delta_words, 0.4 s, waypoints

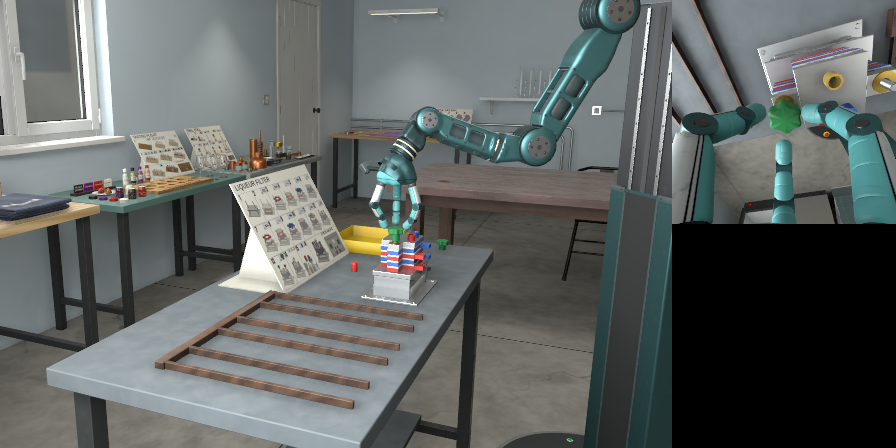R 145 326 1472, 0 100 0, 92 0 39, 41, tips 0 -29 152, 25 14 153, -25 14 152. Base. Camera 1316, 0 22 98, 100 -1 0

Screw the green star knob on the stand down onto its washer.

R left 1 up 4 near 2 tipaway 0 close 2t500503500i497498500m502499500 B500500500
